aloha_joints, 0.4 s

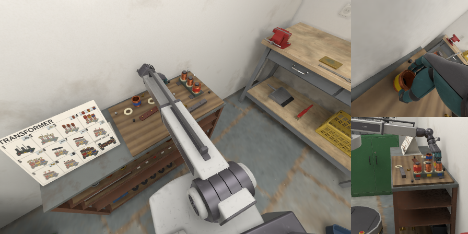R joints -7 82 244 -36 -68 74, 834 5 68, 0 0 -100, 54 -84 0, 61, tips 16 9 122, 21 85 123, 4 85 123, -12 86 120, -28 86 105. Torso joints 689. Base. Camera 22 149 837, 54 -18 -82, -32 -95 0
[-0.125, 1.431, 0.244, -0.624, -1.188, 1.290, 0.65, 0.016, 0.009, 0.122, 0.021, 0.085, 0.123, 0.004, 0.085, 0.123, -0.012, 0.086, 0.120, -0.028, 0.086, 0.105, 0.689, 0.000, 0.000, 0.000]

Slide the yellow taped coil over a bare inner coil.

[-0.125, 1.431, 0.243, -0.624, -1.188, 1.290, 0.41, 0.015, 0.014, 0.122, 0.021, 0.078, 0.123, 0.004, 0.080, 0.123, -0.012, 0.076, 0.120, -0.027, 0.078, 0.107, 0.689, 0.000, 0.000, 0.000]
